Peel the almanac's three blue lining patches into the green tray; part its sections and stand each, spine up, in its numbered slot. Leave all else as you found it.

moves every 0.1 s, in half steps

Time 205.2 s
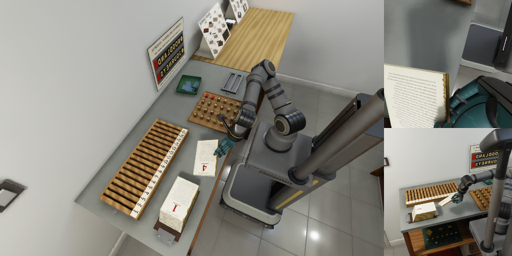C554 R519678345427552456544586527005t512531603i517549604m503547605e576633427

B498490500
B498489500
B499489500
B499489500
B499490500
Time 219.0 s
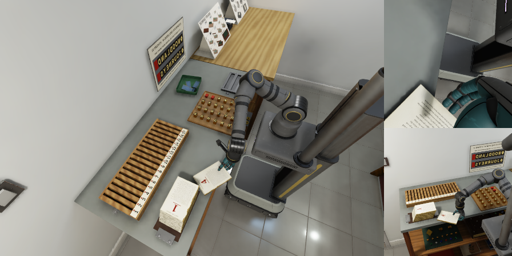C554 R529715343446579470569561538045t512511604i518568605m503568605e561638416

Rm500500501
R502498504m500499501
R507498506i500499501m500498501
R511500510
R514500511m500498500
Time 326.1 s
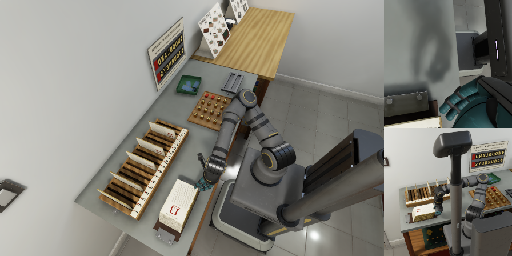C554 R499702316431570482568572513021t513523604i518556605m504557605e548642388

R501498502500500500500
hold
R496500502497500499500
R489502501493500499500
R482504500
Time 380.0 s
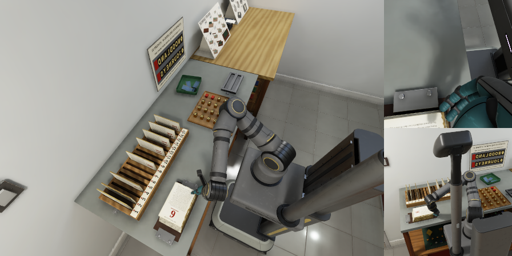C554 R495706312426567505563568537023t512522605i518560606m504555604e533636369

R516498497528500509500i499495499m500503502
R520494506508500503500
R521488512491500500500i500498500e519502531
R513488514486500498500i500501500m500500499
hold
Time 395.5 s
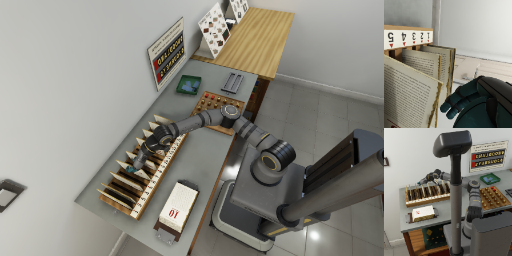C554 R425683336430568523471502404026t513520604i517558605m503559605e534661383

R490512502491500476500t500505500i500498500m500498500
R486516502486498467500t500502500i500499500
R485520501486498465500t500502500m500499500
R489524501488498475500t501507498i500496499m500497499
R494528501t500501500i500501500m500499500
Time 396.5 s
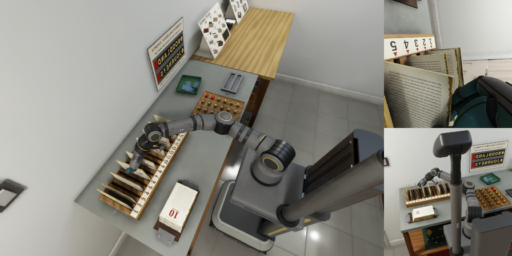C554 R423690336446582516472500404016t513526604i517555605m503555605e527663376

Rt500502501i500496500m500495500
Ri500497501
Rt500501501i500497501m500496500
Rt500504500i500496500m500495500
Rt500505500i500494500m500495500
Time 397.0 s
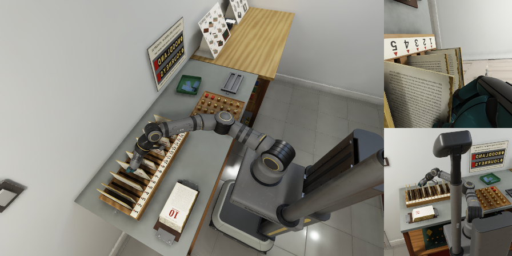C554 R423690337446582516472500404006t513530604i517550606m503548605e527663376

Ri500494500m500495500
Rt500504500i500494500m500495500
Rt500502499i500497499m500499499
Rt500508497i500496498m500499499
Rt501513495i500493497m500498498
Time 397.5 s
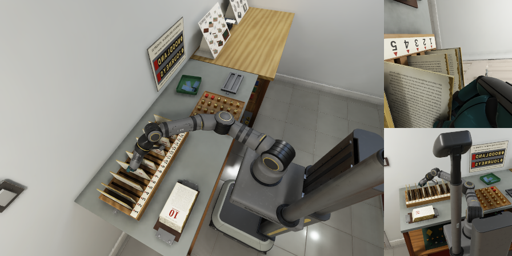C554 R423690337446582516472500404001t513532604i517547606m503546605e527663376

Rt501515494i500491496m500496498
Rt501513495
Rt501513495m501495498
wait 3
R503492501502502504500
R504486500503502507500
R503484501504502514500
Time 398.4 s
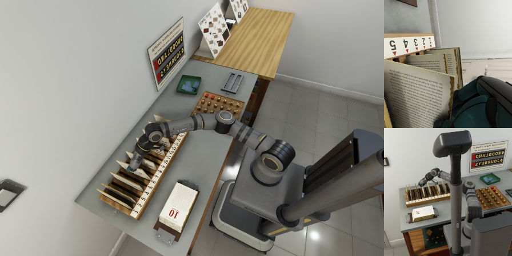C554 R423689336444581517471500404000t514533604i519546605m504545605e528663377

R503488501505500515500
R504502500508500516500
R510518498509500518500
R517534494509500518500
R521542492509500518500e524520528
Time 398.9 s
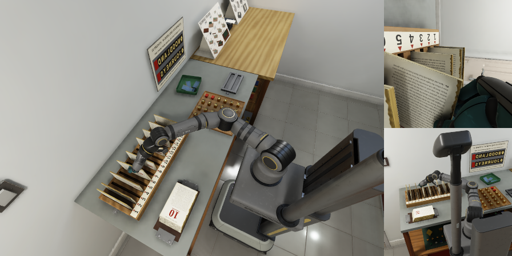C554 R424691336434572521470501404000t512533604i518546605m504545605e532663381

R519534493506500513500e522516523
hold
R505514497t505513495
hold
Rt507514495
hold
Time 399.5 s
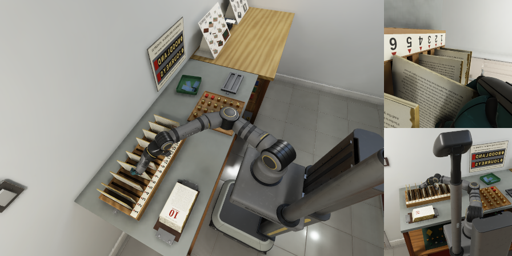C554 R425694335431569523470502405000t511533604i518546605m504545605e534665384

R500500500
R498488501
R493480503
R487476506
R486478509
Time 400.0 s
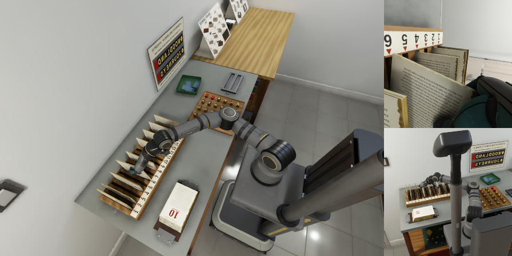C554 R424691336432569523470502404000t514533604i519546605m504545605e533664383

hold
hold
hold
hold
R501502502503500507500
R501504502506502513500
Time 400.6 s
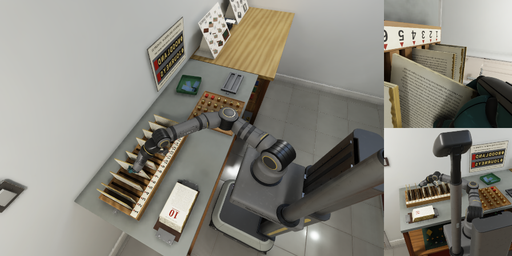C554 R423690336431569523470502404000t514533604i519546605m504545605e533664382

R503506501508502516500
R502504499508502516500
R504504498
R502502499503500507500
hold
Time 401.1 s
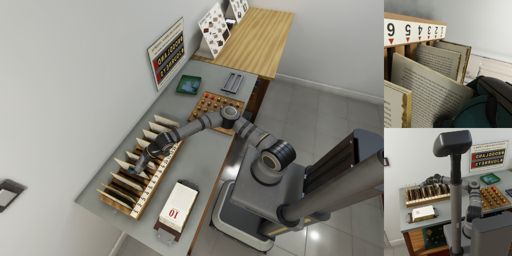C554 R423691336426561527469504405000t514533604i519546605m504545605e535663384

hold
hold
R506510499503500505500
R512522497505500511500
R519538493508500516500
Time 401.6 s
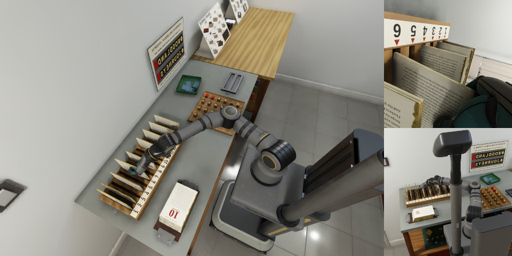C554 R424693336423558528469505405000t514533604i519546605m504545605e535664385

R521542492509500518500
R518534491505500515500
hold
hold
hold
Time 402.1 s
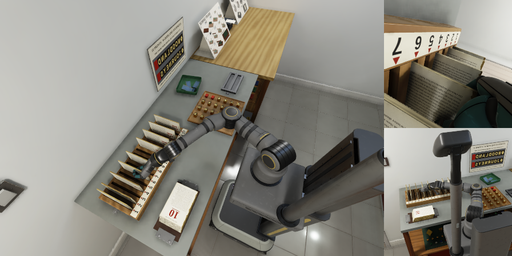C554 R427698335419551529469505405000t514533604i519546605m504545605e538668387

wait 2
Rt502507498i499496499m500498499
R503496501t501500500i500499500m500499500
Rt500499500i500501500m500501500
R504492498t500499500i500501500m500502500
R505472497t500498500i500502500m500503500
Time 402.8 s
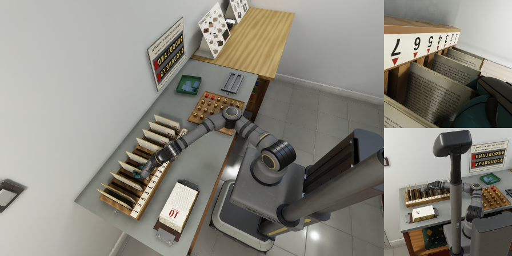C554 R427698335419551529469505405004t514530605i519548606m504547605e538668387

R514448496502498499500t500501500i500499500m500499500
R535434490512488497500t500496500i500504500m500505500
R562434482524474495500t499492500i500508500m500509500
R590446475536458492500e543438522
R609460473546446489500i499506500
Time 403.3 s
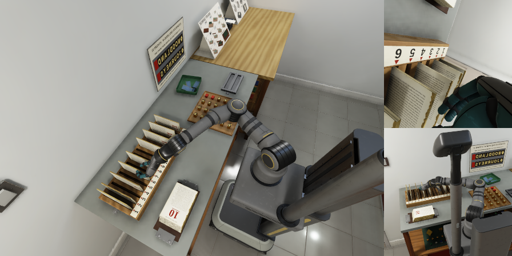C554 R437686331417549524482518403019t513523605i519555606m504555606e542658389

R618476473552438489500m499502500
R620486474556434487500
R620496474556434487500
R619502475556434487500
R617508476556434487500e523484507
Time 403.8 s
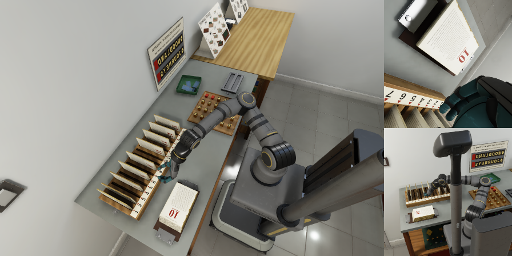C554 R460684325414550506525552419022t513522605i518557606m503556606e551651393

R615512477556434487500e516482501
R613520477558434486500e508484498
R611526476558434486500e504476494
R610534475558434486500
R605542475556434487500
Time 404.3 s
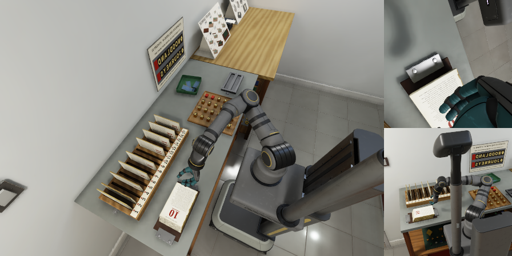C554 R483689320420559489558573463022t513522605i518557606m503556606e553647393

R600558473556436487500
R589572473554438488500
R567576477544450490500
R541570483530464493500
R517554490517480494500
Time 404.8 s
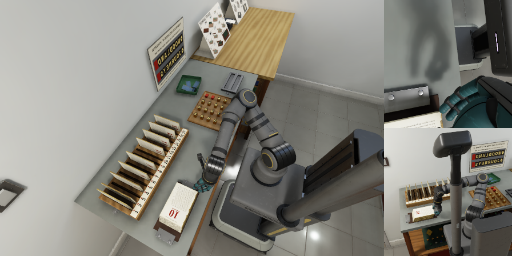C554 R498703315429568482568573510022t513522605i518557606m503556606e548641388

R502538495e477506489
R496522497
R497510499
hold
hold
hold
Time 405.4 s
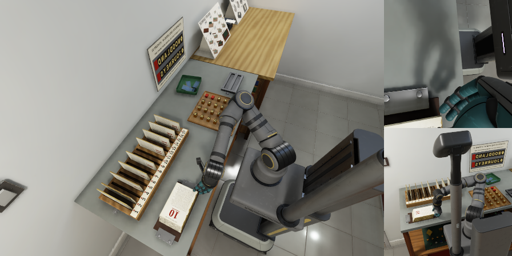C554 R498707314431570482569572513022t513522605i518557606m503556606e545642386

hold
R492500502496500500500
R485502501493500499500
R480504500
R481504498
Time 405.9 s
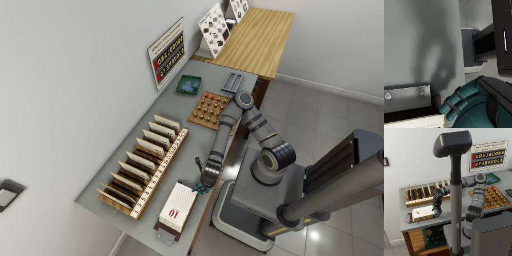C554 R496707314431570480569572511022t513522605i518557606m503557606e545643386

R487500495508500503500
R489500492519500507500
R489500490528500509500
R490500487533500509500
R490500487538500511500i500498499m501498500
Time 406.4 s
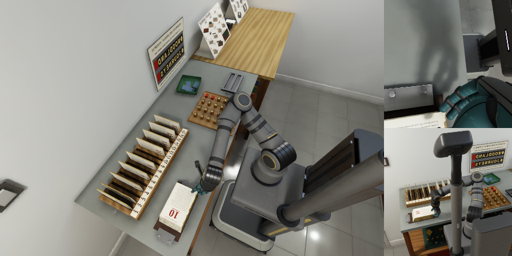C554 R495707313429570488567571520024t513522605i518558606m503558605e541639380

R489500485544500513500m501497500
R490502485549500514500i499496499e449464407
R491502486549500514500
R499500489541500512500i499495499m501496500
R508498494528502509500i499494499
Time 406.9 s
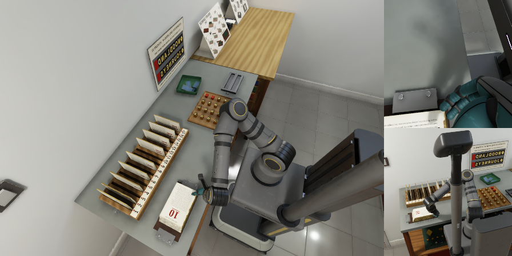C554 R496707311425565509562566542025t513522605i519560606m503558605e532632364

R512492503507502506500i498493499
R514488511492500502500m501496500
R512488512487500500500i498494499m500498500
Ri500497499m499501500
Ri501502500m499502500
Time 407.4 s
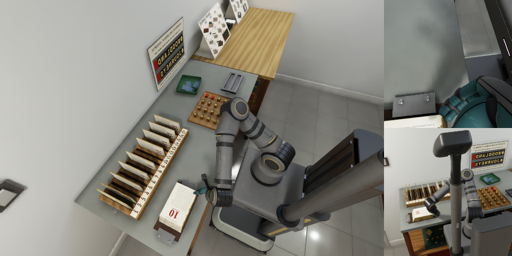C554 R498705312424564509561567542019t513522605i517553605m504555605e534630365

Ri501504501
hold
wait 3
R499502503
hold
hold
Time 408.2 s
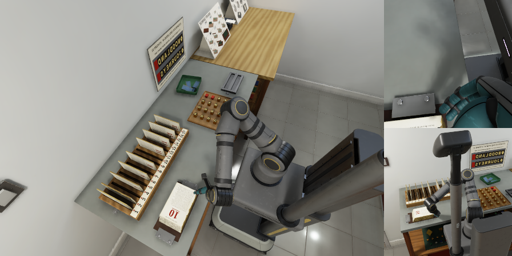C554 R498706312424564509562567541022t513522605i518556606m503556605e534630365

hold
hold
R501500506485500496500
R500502509470500492500
R498504514457500489500
R496502515453500489500
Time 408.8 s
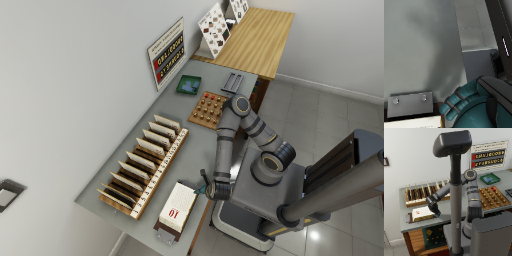C554 R498706313426567501564569533022t513522605i518556606m503556605e537632372

R495502513453500489500
R494502512454500491500e547560580
R489504510463500493500
R481504507473500495500
R478504500
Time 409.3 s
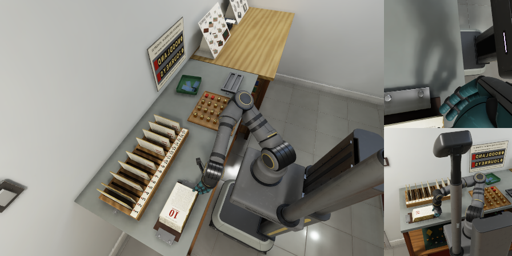C554 R497707314430569482568572513022t513522605i518556606m503556605e545642386

R480504494
R483502492508500503500
R486500489520500506500
R485500487528500509500
R487500486533500509500
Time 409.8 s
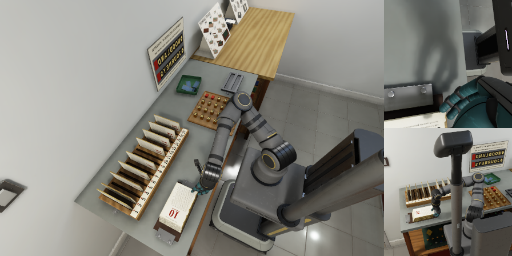C554 R495707313430570485568571517024t513522605i518558606m503559605e542640382

R487502486538500511500m501497500
R493502486545500512500
R493502486549500514500i499497499m501501501
R498500486549500514500i499496499
R506500490541500512500
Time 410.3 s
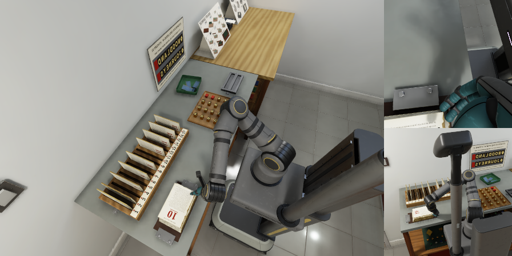C554 R494707311426567505563568538022t513522605i518560606m504553604e533632366

R519496498528500509500i499494499m500504503
R523492507508500503500i499493498m499505503e505492496
R524486513491500500500m499506503e519498531
Ri500501500m499502500
R507492510m500499499
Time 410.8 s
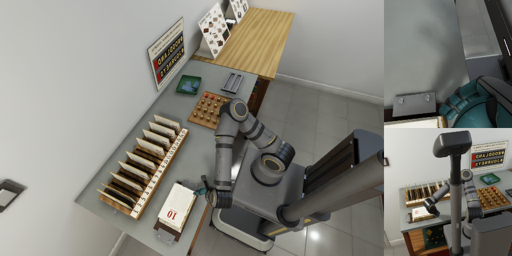C554 R498706312424564510562567542022t513522605i517554604m503558607e533630364

R502496504496500500500
Rm500499499
hold
hold
R479494501497490488500
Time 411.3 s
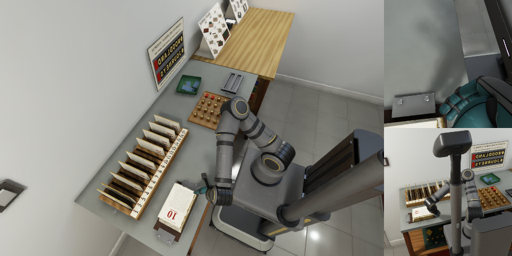C554 R498705312424564508562567541022t513522605i517556605m503557605e534630366

R453488500493480477500
R417484497490470465500
R389484495490464460500
R370490491489462459500
R360494489487460459500e442564461
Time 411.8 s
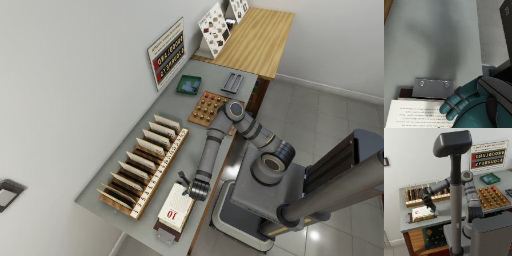C554 R483703310440579492567556550022t513522605i517556605m503557605e530637366

R357502488488462461500e436570440
R362506488489462463500
R387514490490468469500
R413516490492474475500
R446516494494482483500
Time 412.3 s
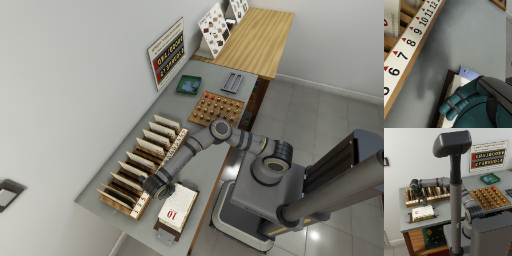C554 R458705307466590474566543562022t513522605i517556605m503557605e518649352

R472514493
R498510492498494496500
R517506490
R533502486
R544500481
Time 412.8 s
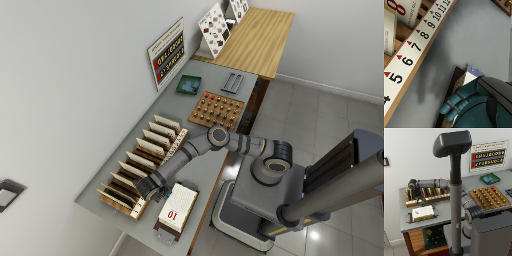C554 R457707305471591471565541565022t513522605i517556605m503556605e517652349

R550498479
R550496479
R541490485498502501500
R536480492494504507500
R551468491485510520500
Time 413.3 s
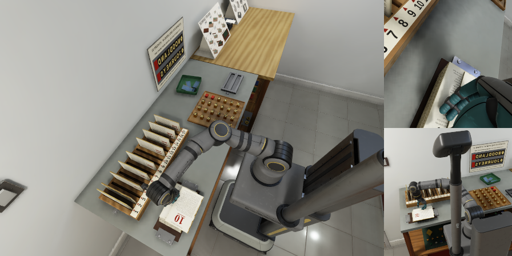C554 R466706301470591471565542564022t513522605i517556605m503556605e519649353

R579462489473516533500e553462597
R606464485465520543500e570462615
R620472483462520547500e580468613
R626482476462520547500e582472598
R624490472463520544500e574476578
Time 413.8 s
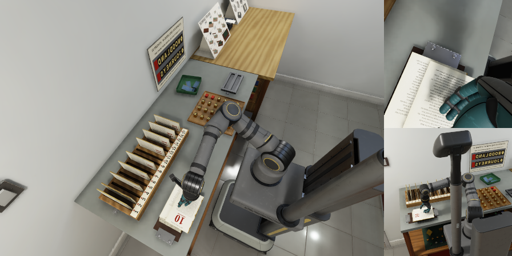C554 R484700298443571459555570545022t513522605i517556605m503557605e532642373

R607496474466516536500e561480553
R585500478473512528500e542484533
R550502485
R525502492493504508500
R508500498496502502500
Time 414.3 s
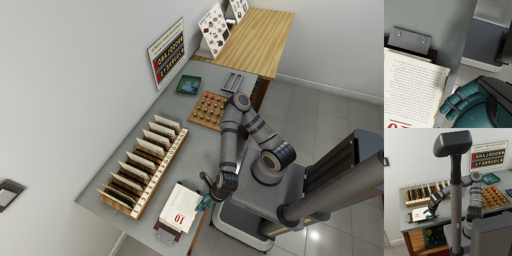C554 R499699293427552455544586528022t513522605i517556605m503557605e540638380

hold
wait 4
R498498501
hold
hold
hold
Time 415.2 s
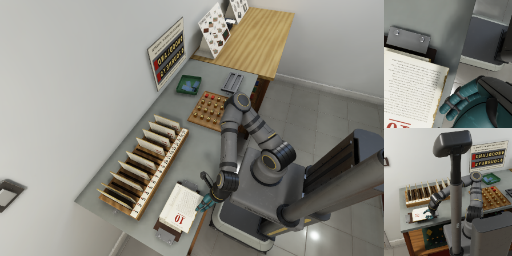C554 R499699293427551455544586527022t513522605i517556605m503557605e540638380

R512522492500502500500
R522546485500504500500
R522564485
R510566493
R487552506
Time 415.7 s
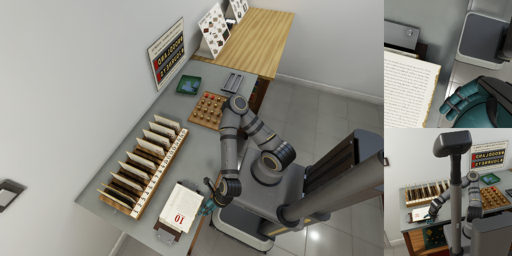C554 R502708291426551456544586526022t513522605i517556605m503557605e537638376

R468534517
R457516522
R457504525t500504500i500499500m500497500
R468496517t500506500i500496500m500495500
R483492510m500495500
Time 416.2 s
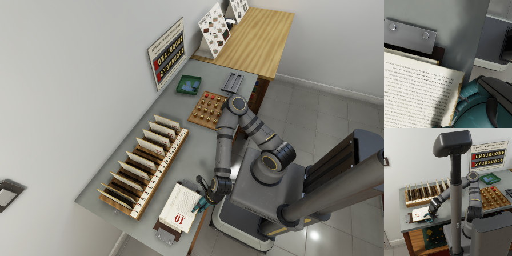C554 R494711294427552456544586526016t513526605i517554605m503553605e537639377

Rt500506500i500496500m500495500
Rt500505500i500496500m500495500
Rt500505500i500496500m500495500
Rt500505500i500499500m500495500
Rt500501500i500501500m500495500
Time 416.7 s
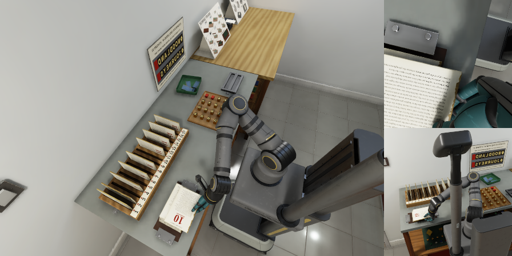C554 R494710295426551456544586526006t513530605i517550605m503547606e537639378

Rt500505498i500498499m500499499
R500488500497506499500t501510496i500494498m500498498e501506506
R498468501489516496500t501516494i500491497m501497497
R496444502478532491500t501514495m501495498
R494422505465548488500m501495497
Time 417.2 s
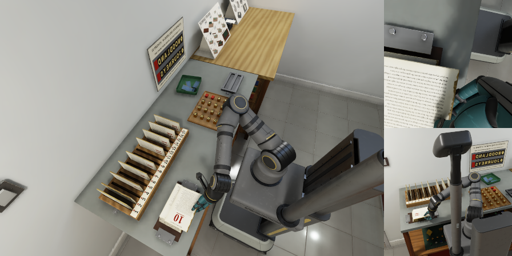C554 R494705295423551460549586516001t513534604i518548604m504547605e538640379

R491412509457558483500
R489414514452564483500
R485422520449568482500m500497499
R483432526449568482500
R483440530449568482500e539518537
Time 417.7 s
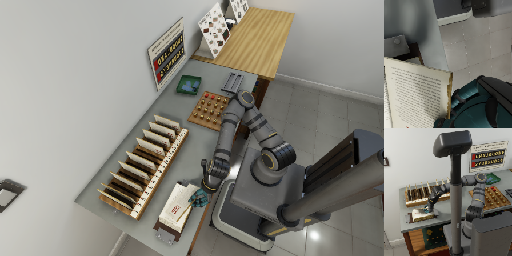C554 R491689298416551480554576464000t514534604i518548604m504546604e545641386

R487448537449568482500e544522537
R488454545449568482500
R492460553449568482500
R494464563449568482500
R496468571449568482500
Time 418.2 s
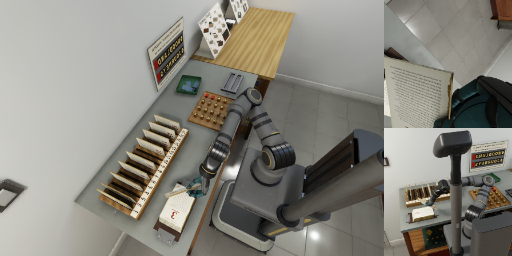C554 R489681309419558501534549420000t514534604i518548604m504546604e556645393

R496472580449568482500
R495476588449568482500
R489478598449568482500
R479482610451568481500
R458484613454564482500e558532515
